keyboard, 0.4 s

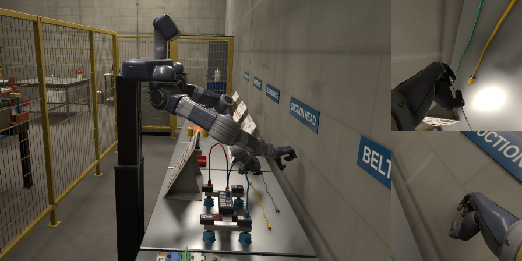R 448 507 1467, 54 83 17, 65 -53 54, 18, tips 17 24 107, 17 70 108, 6 43 74, -10 40 66, -22 39 60. L 317 659 1729, -10 73 67, -99 -14 0, 17, tips 17 -25 106, 17 -69 108, 7 -43 74, -10 -40 66, -22 -39 60. Base. Camera 1569, 1 23 97, 100 -2 0

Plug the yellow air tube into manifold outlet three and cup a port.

R> d3 f27 s14 k2 e11 j3 x1 L> d6 f22 w7 i7 q7 l2
